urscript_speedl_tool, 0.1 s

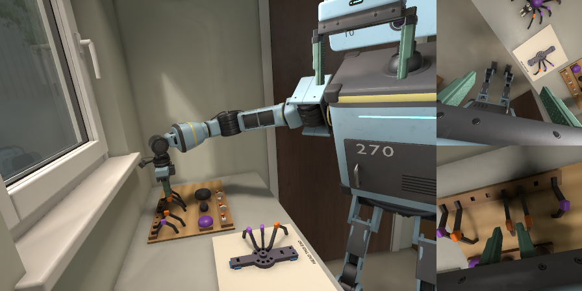R -260 420 872, 0 100 0, -11 0 99, 25. L 234 18 406, 0 100 0, -74 0 68, 110. Base. Camera 1290, -3 27 96, 99 12 0

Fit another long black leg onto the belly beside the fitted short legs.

speedl(in_tool([0.001, 0.001, 0.070, 0.00, 0.00, 0.00]), a=5) # right
rq_move(198) # right
speedl(in_tool([0.000, 0.000, 0.000, 0.00, 0.00, 0.00]), a=5) # left
rq_move(0) # left
set_base([0.000, 0.000, 0.00])
